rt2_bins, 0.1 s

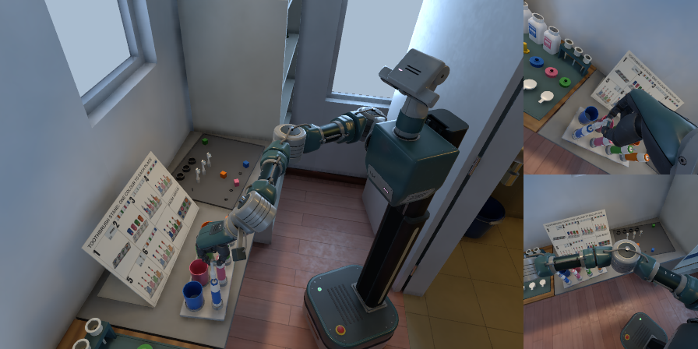R 684 129 247, 1 0 -100, 89 -46 1, 4, tips 16 32 124, 16 58 125, 6 45 62, -11 43 56, -22 41 51. Base. Camera 749 643 1002, -26 -70 -66, -94 33 2

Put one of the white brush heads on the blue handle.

0 128 128 126 128 128 128 255 128 128 128 128 128 128 128 128 128 128 128 128 128 128 128 128 128 128
